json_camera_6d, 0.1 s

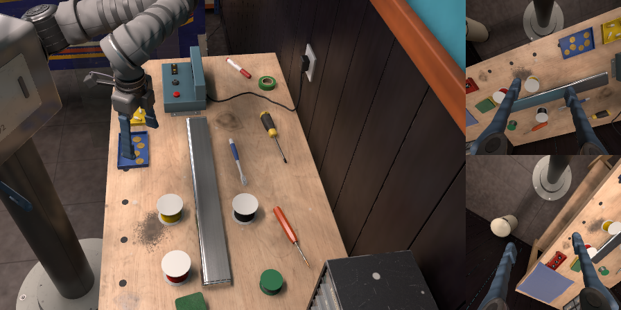R -448 136 798, -2 67 74, 61 -58 54, 124. L -223 -42 1035, -4 67 75, 36 -69 63, 98. Camera 1857, 3 -67 -74
{"right": {"position": [-0.448, 0.136, 0.798], "rotation": [-0.793, -0.465, 0.392, 0.608, -0.581, 0.541], "gripper": 0.124}, "left": {"position": [-0.223, -0.042, 1.035], "rotation": [-0.933, -0.292, 0.210, 0.357, -0.687, 0.632], "gripper": 0.098}}

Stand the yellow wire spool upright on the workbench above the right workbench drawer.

{"right": {"position": [-0.490, 0.158, 0.777], "rotation": [-0.737, -0.518, 0.434, 0.675, -0.531, 0.512], "gripper": 0.124}, "left": {"position": [-0.193, 0.012, 1.046], "rotation": [-0.940, -0.274, 0.206, 0.341, -0.692, 0.637], "gripper": 0.098}}
